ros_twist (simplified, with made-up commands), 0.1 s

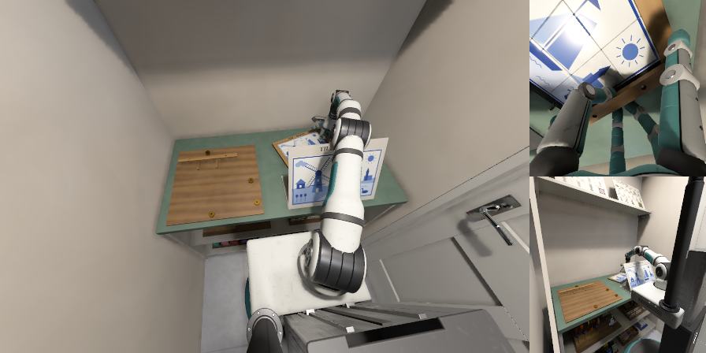R 742 -299 34, 2 -5 -100, 30 -95 5, 20, tips 0 -19 146, 100 -32 140, 11 14 147, -11 14 146, -100 -32 140. Base. Head -8 56. Camera 14 176 778, 55 -7 -83, -13 -99 0

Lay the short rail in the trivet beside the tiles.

twist: {linear: {x: -0.006, y: 0.000, z: -0.004}, angular: {x: 0.00, y: 0.00, z: 0.00}}
gripper: {position: 0.005}
thumb: {thumb_x: 0.000, thumb_y: 0.000, thumb_z: 0.000}
index: {index_x: 0.000, index_y: 0.000, index_z: 0.000}
middle: {middle_x: 0.000, middle_y: 0.000, middle_z: 0.000}
ring: {ring_x: 0.000, ring_y: 0.000, ring_z: 0.000}
little: {little_x: 0.000, little_y: 0.000, little_z: 0.000}
cmd_vel: {linear: {x: 0.000, y: 0.000}, angular: {z: 0.00}}
head: {pan: 0.00, tilt: 0.00}
